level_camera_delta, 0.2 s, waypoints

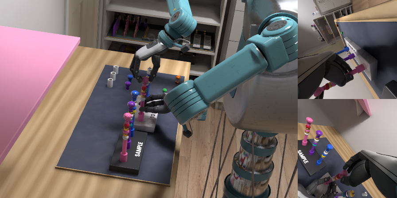R 63 744 1464, 0 100 0, -99 0 -11, 21, tips 11 27 125, 22 63 126, 4 62 125. L 70 856 1465, -92 37 11, -12 0 -99, 5, tips 15 -36 123, 21 -56 125, 5 -56 126. Base. Camera 939, 5 49 87, 99 -10 0

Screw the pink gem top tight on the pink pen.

R501500501500452500510t502495499i500506500m500506500 L501505499499500499495t506469485i498522490m500512493 B500500500
